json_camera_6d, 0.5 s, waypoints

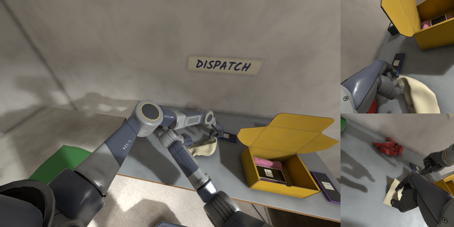R 67 194 715, 0 74 67, 72 -46 51, 14, tips 15 27 125, 15 67 126, 6 44 74, -10 40 66, -22 39 59. L 265 141 738, 0 74 67, -91 27 -30, 15, tips 15 -26 124, 15 -68 126, 7 -43 74, -10 -41 66, -22 -39 60. Base. Head 10 42. Camera 684, 0 -74 -67
{"right": {"position": [0.067, 0.194, 0.715], "rotation": [-0.692, -0.485, 0.535, 0.722, -0.465, 0.513], "gripper": 0.014, "thumb": [0.015, 0.027, 0.125], "index": [0.015, 0.067, 0.126], "middle": [0.006, 0.044, 0.074], "ring": [-0.010, 0.040, 0.066], "little": [-0.022, 0.039, 0.059]}, "left": {"position": [0.265, 0.141, 0.738], "rotation": [0.404, 0.614, -0.678, -0.915, 0.270, -0.301], "gripper": 0.015, "thumb": [0.015, -0.026, 0.124], "index": [0.015, -0.068, 0.126], "middle": [0.007, -0.043, 0.074], "ring": [-0.010, -0.041, 0.066], "little": [-0.022, -0.039, 0.060]}, "base": [0.000, 0.000, 0.000], "head": [0.175, 0.735]}

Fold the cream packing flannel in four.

{"right": {"position": [0.066, 0.204, 0.724], "rotation": [-0.692, -0.485, 0.534, 0.722, -0.465, 0.513], "gripper": 0.013, "thumb": [0.015, 0.027, 0.125], "index": [0.015, 0.067, 0.126], "middle": [0.006, 0.043, 0.075], "ring": [-0.010, 0.040, 0.066], "little": [-0.021, 0.039, 0.060]}, "left": {"position": [0.232, 0.088, 0.705], "rotation": [0.350, 0.632, -0.692, -0.937, 0.235, -0.259], "gripper": 0.015, "thumb": [0.015, -0.026, 0.124], "index": [0.015, -0.068, 0.126], "middle": [0.006, -0.044, 0.074], "ring": [-0.010, -0.041, 0.065], "little": [-0.021, -0.039, 0.060]}, "base": [0.000, 0.000, 0.000], "head": [0.175, 0.735]}
